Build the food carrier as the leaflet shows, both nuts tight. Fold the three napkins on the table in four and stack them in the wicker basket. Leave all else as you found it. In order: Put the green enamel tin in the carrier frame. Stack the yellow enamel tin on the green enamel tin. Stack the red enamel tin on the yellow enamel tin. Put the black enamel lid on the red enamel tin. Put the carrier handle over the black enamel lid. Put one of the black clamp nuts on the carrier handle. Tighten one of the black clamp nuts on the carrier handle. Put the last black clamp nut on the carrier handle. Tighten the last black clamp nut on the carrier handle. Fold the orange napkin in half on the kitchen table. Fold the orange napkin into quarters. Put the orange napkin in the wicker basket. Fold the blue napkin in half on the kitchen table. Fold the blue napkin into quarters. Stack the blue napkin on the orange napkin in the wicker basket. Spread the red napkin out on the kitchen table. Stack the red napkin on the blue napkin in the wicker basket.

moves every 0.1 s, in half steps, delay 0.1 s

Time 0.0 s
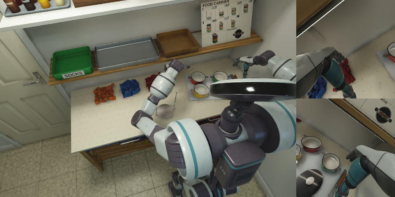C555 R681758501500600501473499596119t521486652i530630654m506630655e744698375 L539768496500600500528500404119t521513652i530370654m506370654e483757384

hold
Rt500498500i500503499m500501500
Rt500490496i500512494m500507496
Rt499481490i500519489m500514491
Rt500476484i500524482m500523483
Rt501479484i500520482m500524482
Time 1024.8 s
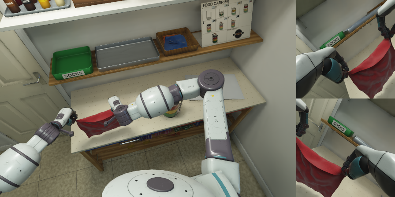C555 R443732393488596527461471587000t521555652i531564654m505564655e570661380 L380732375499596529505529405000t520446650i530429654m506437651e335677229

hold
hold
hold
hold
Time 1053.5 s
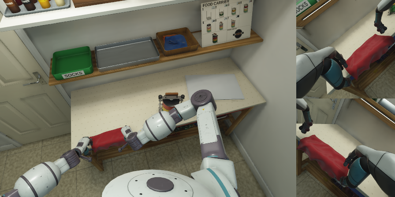C555 R456793371496600508457491590041t521527653i530588655m506588654e571698379 L390794352499600509505509401041t521473653i530412654m506411654e336691233

R492500507503498501500 L509500512
R486500509505496502500 L511500519504500501500
R483500511505496502500 L515500524506500500500
R479502514505496502500 L517502524506498500500
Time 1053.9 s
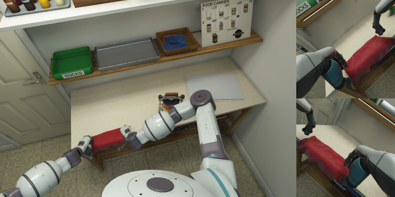C555 R454793372495599510455489589041t521527653i530588655m506588654e570698379 L391794355499599511505511401041t521473653i530412654m506411654e336692235

R479502514506496504500 L515502524507498502500
R481502513506496504500e489502500 L515502524509498501500e502510525
R483502512508496504500e489500500 L518500526509498501500
R481502513508496505500e491504499 L518500526509500501500
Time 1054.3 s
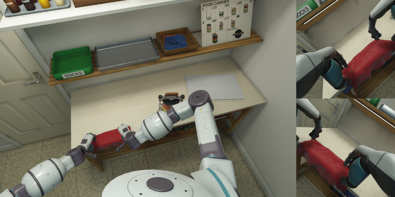C555 R449793375492599514453484587041t521527653i530588655m506588654e568699379 L395794360499599517506517402041t521473653i530412654m506411654e337695239

R481504511506496506500 L518506526508500499500
R481506511508494505500 L515506524508498499500
R481504513508494505500 L515504524511498500500
R481506513508494505500 L517506524511498502500
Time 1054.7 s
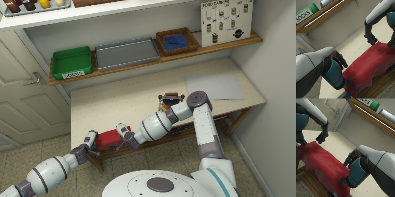C555 R445794378488597519450477584041t521527653i530588655m506588654e566700379 L398794366499598522507522403041t521473653i530412654m506411654e338698244

R481508513511494507500 L517506524513498502500
R483512512513492508500 L516508522515498501500
R484516510513490508500e497518497 L514512521515498501500
R488518509511492507500e497516497 L510518516513498502500
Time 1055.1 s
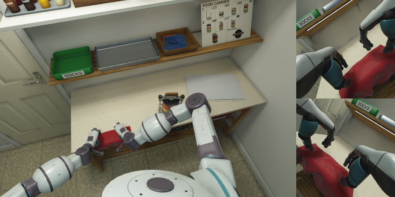C555 R441795381484595525448470580041t521527653i530588655m506588654e565704378 L401796371497595530508530405041t521473653i530412654m506411654e339703247

R491520505509494507500e498520494 L508522510511498500500
R494526502506496504500 L506524506
R496530501 L503528503
R498526501 L501526502
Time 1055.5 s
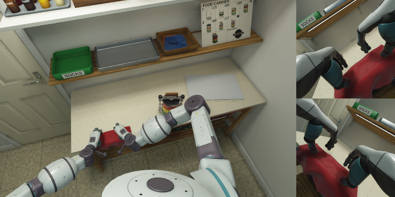C555 R439800382478593530446463575041t521527653i530588655m506588654e564707377 L403800374496593537509537408041t521473653i530412654m506411654e341708249

R500518500 L500518500502500499500
L500508500
R500504500
R501504504 L499502503
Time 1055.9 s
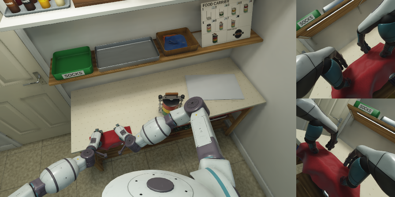C555 R439803382478593530446463575040t521528653i530588655m506588654e564710377 L403804374497593538509538408041t521472653i530412654m506411654e341711250

R501502508 L498502505
R502502512e501494502 L497502510
R504504516e501494502 L497502514
R504504518e505496502 L495502515
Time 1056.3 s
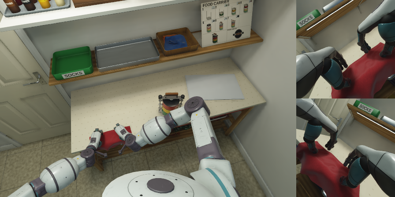C555 R439803383478593530446463575041t522527653i530588655m506588654e564710377 L403804374497593537509537408041t521473653i530412654m506411654e342711250

R505504519e507498502 L495502515
R506504521t498500500e506498500 L495502517
R504504524t496500500e506496500 L495502517
R504504522 L495502517
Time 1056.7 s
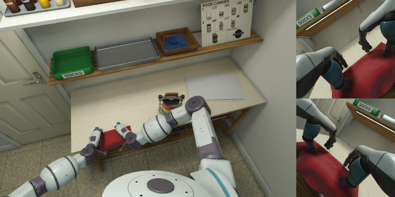C555 R440803386478593530446463575041t524527653i530588655m506588654e565709377 L402804377497593537509537408041t522473653i530412654m506411654e342711252

R505504519 L497502514
R506504517t496499501 L498502511
R505502513t495499501 L498502511
hold
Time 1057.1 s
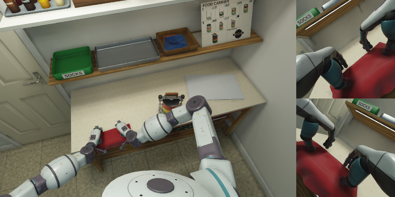C555 R440803390478593530446463575040t523528653i530588655m506588654e566708377 L401804379497593537509537408041t522473653i530412654m506411654e342711253

R500504506
Rt496498500
Rt496498499
Lt499500500
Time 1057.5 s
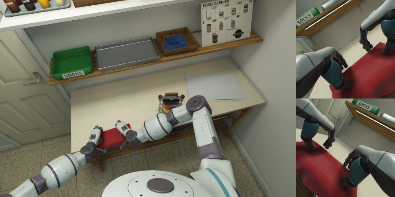C555 R440803390478593530446463575041t522528654i530588655m506588654e566708377 L401804380497593537509537408041t522473653i530412654m506411654e342712254

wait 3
Lt499499501
hold
hold
Lt498499500
hold
Rt498498500
hold
Lt498500499
hold
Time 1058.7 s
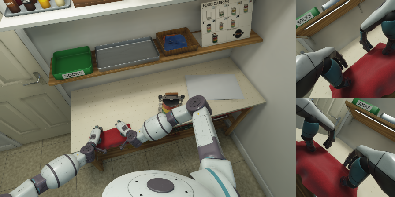C555 R440803390478593530446463575041t521527653i530588655m506588654e566708377 L401803380497593537509537408041t521473654i530412654m506411654e342711254

hold
hold
Lt499500500
Rt499498501
hold
R503504503 Lt500501500
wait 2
R501494502 L500492500e497490503
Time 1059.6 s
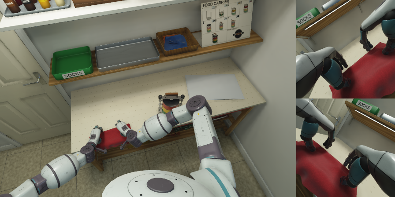C555 R441803390478593530446463575041t521527654i530588655m506588654e566708377 L401804380497593537509538408041t521472653i530412654m506411654e342712254

R501482504t498498500 L502480499
R499466504498492501500t499499500e511466507 L504472494505498502500
R498458501496484499500t501500499i500501500m500501500e516450509 L510472486511494502500t500503500i500497500m500498500
R496458501493480498500t501497499i500505500m500505500e516444509 L516478473516492503500t500506500i500494500m500494500
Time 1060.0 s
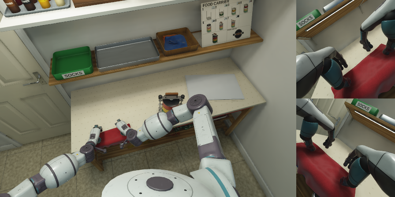C555 R441800391478593529444463574043t520526654i530588655m506588654e568705378 L401800380496592539510539408041t521473653i530412654m506411654e341710253

R494466500490478497500t501493500i500508500m500508500 L525484463518492502500t501509500i500491500m500491500
R489468504492476496500t501490500i500510500m500510500 L530488459518492502500t501511500i500489500m500489500
R487472505493476498500t501489500i500511500m500511500 L534492458518492502500t500511500i500489500m500489500
R487476505491478499500t500489500i500511500m500511500 L534494458518492504500t500512500i500489500m500489500
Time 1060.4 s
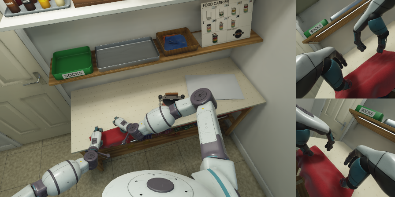C555 R439792391476594522434467567052t521522653i530594655m506594654e570694380 L405796374492588548513548414055t521479653i530405654m506404654e342713248

R489476504490478497500e496446506 L536494457518492504500t500511500i500489500m500490500
R486474503490476497500t500496500e488440507 L536496459518492504500
R486472503490476497500e485438505 L534500464520492503500e514536503
R488474502490476497500e480434503 L532508470520492503500e518542508
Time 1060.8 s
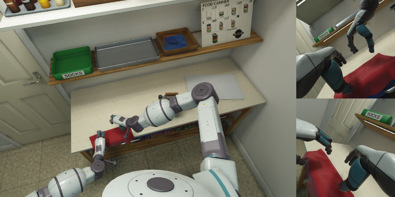C555 R436786391475596512421473555077t521510653i530606655m506606654e569683381 L413794365486579559517561422084t521494653i530389654m506390654e344719245

R488470507490476497500e471426502 L531512474521492505500e522548509
R487472505488474496500e461422499 L529520475520490508500e527554509
R488472502487474494500 L529526475519490506500e530558513
R486472503490476495500 L527530480519492506500
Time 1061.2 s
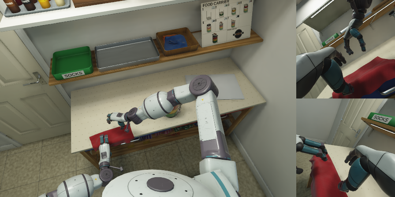C555 R434781391476597500412478542077t521510653i530607655m506607654e564669381 L419795360480569569519572433086t521495653i530388654m506389654e348728247

R487474505490476495500 L526534482520492508500
R487476505489476493500 L523534487522492507500
R485474505489476493500 L521534493521492505500
R482478504492476495500 L518536498517492505500
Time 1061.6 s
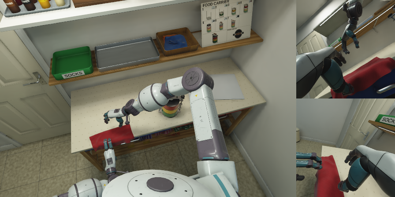C555 R431775391481598490405484526077t521510653i530607655m506607654e552654379 L424801356473557577519582446086t521495653i530388654m506389654e355741249

R481478505492476495500 L518536502513492506500e538546523
R479478507491476493500e435474485 L517538505513492506500
R477480508491474493500e445490488 L515540505512492504500
R476484511491474493500e450508492 L514544503510492505500
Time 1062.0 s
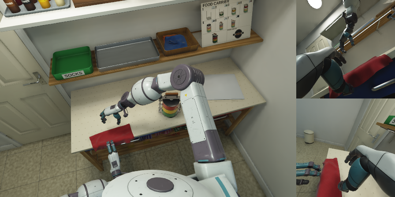C555 R428771391486597482401488512077t521510653i530607655m506607654e538645376 L427807356467548581518588455086t521495653i530388654m506389654e363751253

R474482511492476495500e457514494 L513542506510494505500
R479486507492482495500e467518497 L510538505508496504500
R486492503494486496500e478516499 L508530504506496504500
R492494503e489508500 L503514503
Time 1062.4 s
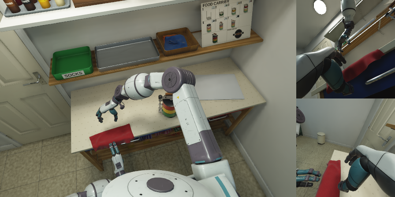C555 R423767393496596473400494493077t521510653i530607655m506607654e529647374 L430817358461539583517592465086t521495653i530388654m506389654e371759256

Re496506501 L502504499
hold
hold
hold
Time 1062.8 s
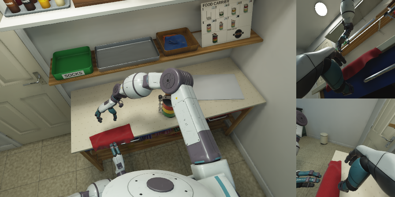C555 R422766393498596472401495490077t521510653i530607655m506607654e528648374 L430818358460537584516593466086t521495653i530388654m506389654e373761257

hold
L496500518t500498500i500502500
L492498537t500493500i500504500m500502500
L490496544t500497500i500503500
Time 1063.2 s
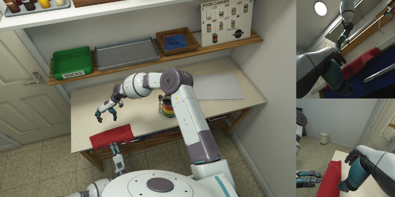C555 R422766393498596472401495490077t521510653i530607655m506607654e528649375 L430819360460537583516593466085t521495653i530389654m506389654e373761258

L491498539t500496500i500505500m500505500
L491498535t500498500i500503500m500501500
L493498532t500493500i500506500m500502500e502496518
L492494526t500498500i500503500m500502500e500494517
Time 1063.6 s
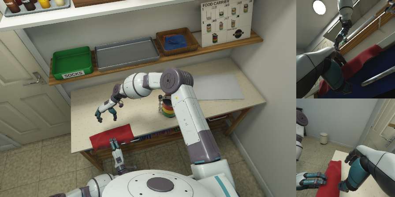C555 R422766394498596472401495490077t521510653i530607655m506607654e528648375 L428818368460538583516593466077t522490653i530394654m506392654e374761261

L494492519t500497500i500504500m500505500e498494511
L496490508t500497500i500504500m500505500
L500488500t500496500i500506500m500505500
L501488496t500496500i500505500m500505500
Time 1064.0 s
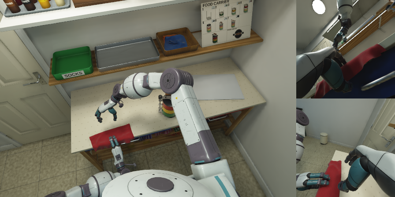C555 R422766394498596472401495490077t521510653i530607655m506607654e528648375 L427817372460538583516593466069t522486653i530398654m506396654e374759263

L502488493t500496500i500505500m500505500
L503488490502500499500t500496500i500505500m500505500
L504492488m500505500
L506494487t500496500i500504500m500505500
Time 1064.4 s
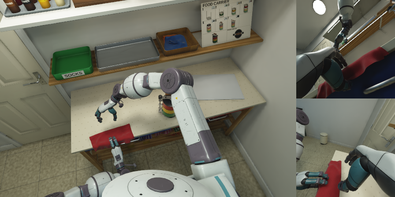C555 R422766393498596472401495490077t521510653i530607655m506607654e528648374 L427814370460537584516593466056t522481653i530405654m506403654e372759262

L506494487t500495500i500504500m500505500
L504492488i500504500m500505500
L502492489t500496500i500504500m500505500
Lt500496500m500504500
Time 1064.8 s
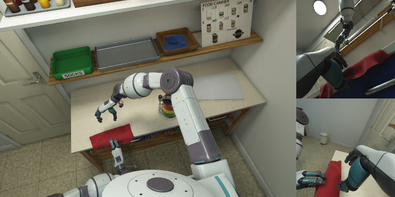C555 R422766393498596472401495490077t521510653i530607655m506607654e528648375 L428812367460537584516593466046t522476653i530410654m506409654e372758261

hold
Li500501500
Lt500493499i500505499m500503499
Lt499498500i500501500m500501500
Lt500497500i500502500m500502500
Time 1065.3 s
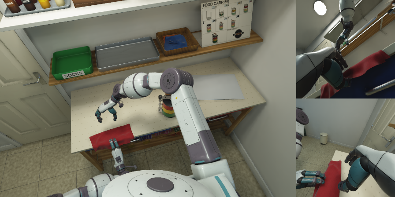C555 R422766394498596472401495490077t521510653i530607655m506607654e528648375 L428812367460537584516593467039t522472653i530413654m506412654e372758260

Lt500502501i500498501m500499501
hold
Lt500499500i500500501m500501500
L500496500t500496499i500502499
L501494497t500492498i500505499m500503499
L501492497t500497500i500503500m500503500
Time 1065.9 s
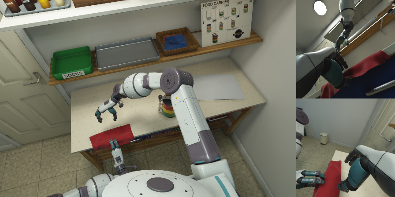C555 R422766394498596472401495490077t521510653i530607655m506607654e528648375 L428811367460537584516593467034t522469653i530415654m506414655e371758260

L501494497t500499500i500501500m500501500
L499494498t501492499i500505499m500503499
L499496498t500500501i500502500m500502500
L501498497t500498501i500503501m500504501
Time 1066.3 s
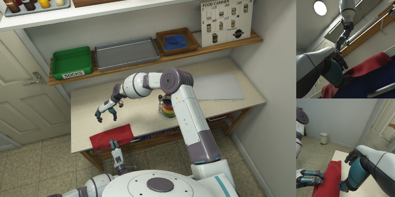C555 R422766393498596472401495490077t521510653i530607655m506607654e528648375 L429810366460537584516593467024t522463652i529419654m506417654e371758260

L501498497t499500501i500502501m500503501
Lt500496500i500504500m500505500
L502500499t500497499m500502499
Lt500491498i500506499m500503499
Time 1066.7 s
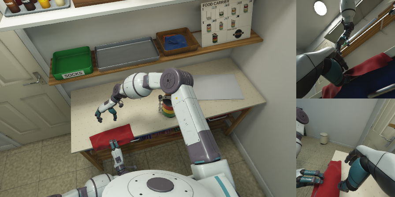C555 R422766393498596472401495490077t521510653i530607655m506607654e528648375 L429810366460537584516593467019t522462653i529422655m506422655e371758259

Lt500499500i500501500m499501500
Lt500499500i500501500
Lt500495499i500504499m500503500
Lt501488496i500509497m500505498
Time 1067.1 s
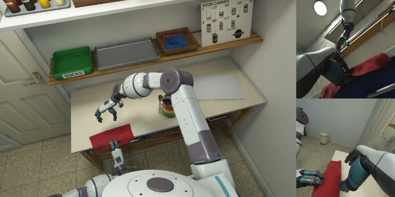C555 R422766394498596472401495490077t521510653i530607655m506607654e528648375 L429810366460537584516593467014t522458653i529425654m505423654e371758259

Lt501489497i500507498
L499502498t501488496i500508497m500505498
L499504498
L501504497t502486495i500510497m501504499e500498506
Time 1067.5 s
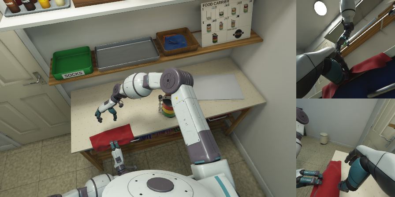C555 R422766394498596472401495490077t521510653i530607655m506607654e528648374 L429810366460537584516593467000t522450650i530431653m506429652e371758259

L502504499t502484494i500511496m500504499
L500504500i500512496
Lt502483494i499513496m500504499
Li499513495
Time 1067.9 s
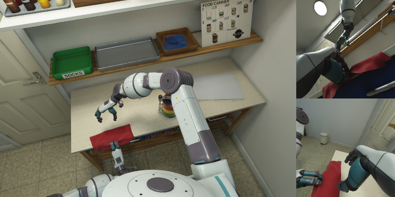C555 R422766394498596472401495490077t521510653i530607655m506607654e528648374 L429811366460537584516593467000t523449651i530430653m506430652e371758260

L500500500t502482493i499514495m501505499
Li500515494
Lm500505498
Lt502481493m500505498
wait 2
L500496500t501481492i498516494
L499492498m500506497
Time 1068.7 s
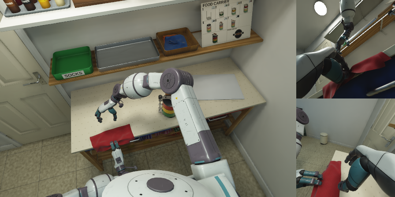C555 R422766393498596472401495490077t521510653i530607655m506607654e528648375 L429811365460537584516593467000t523449651i531430654m506431653e371758260

L499484498
L501480497
L502478499t502480492
L500478500497500499500
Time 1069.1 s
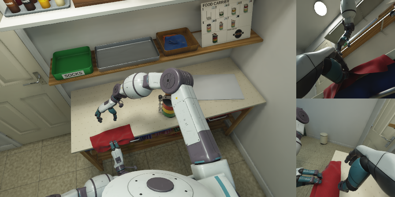C555 R422766394498596472401495490077t521510653i530607655m506607654e528648375 L429807365460537584516593466000t522449651i529430654m505432653e370757259

L499476503
L497476503497500499500
L497478503
L496480506497500499500e489486504
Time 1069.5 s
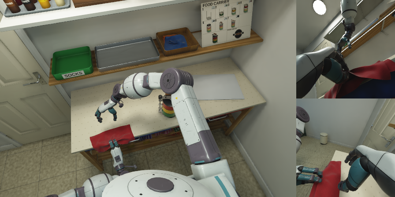C555 R422766393498596472401495490077t521510653i530607655m506607654e528648375 L429803365460539583517592465000t522449651i529430654m505432653e368755259

L498484505e491488505
L497488503e492492503
L498494501
hold
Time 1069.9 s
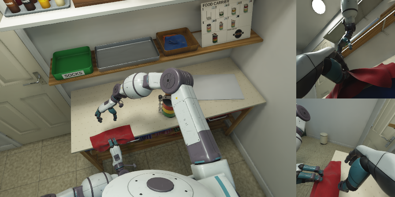C555 R422766394498596472401495490077t521510653i530607655m506607654e528648375 L428800366460540582518592464000t522449651i529430654m505432653e366752259

hold
hold
hold
L502506499
L504512499
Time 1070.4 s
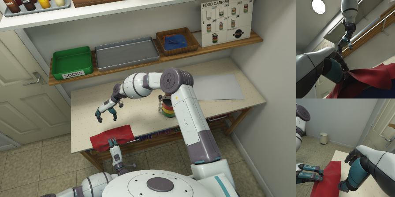C555 R422766393498596472401495490077t521510653i530607655m506607654e528648375 L428799366460540583517592464000t522449651i529430654m505432653e366752259

L504520499
L506524498
L506526498503500501500
L506526498
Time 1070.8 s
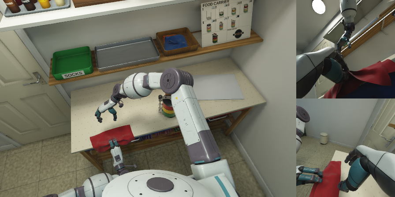C555 R422766393498596472401495490077t521510653i530607655m506607654e528648375 L429804366460540583517592464000t522449651i529430654m505432653e367754259

L502528499503500501500
L502526499e513510506
L502522499e509508507
L503514501502500499500e508506505
